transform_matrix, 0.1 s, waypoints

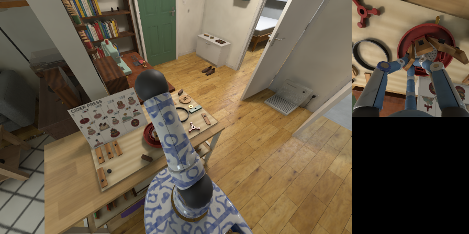R 514 -154 163, -1 -5 -100, 29 96 -5, 10, tips 0 -13 148, 10 8 146, -11 7 147. Base. Camera 5 108 853, 55 -36 -75, -55 -83 0
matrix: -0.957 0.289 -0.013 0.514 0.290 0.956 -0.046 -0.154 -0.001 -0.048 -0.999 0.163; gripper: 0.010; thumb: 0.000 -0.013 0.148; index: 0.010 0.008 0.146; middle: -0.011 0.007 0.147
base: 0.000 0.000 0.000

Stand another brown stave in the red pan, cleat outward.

matrix: -0.957 0.290 -0.001 0.514 0.290 0.957 0.000 -0.152 0.001 -0.001 -1.000 0.153; gripper: 0.000; thumb: 0.000 0.001 0.141; index: 0.007 0.000 0.143; middle: -0.006 -0.002 0.143
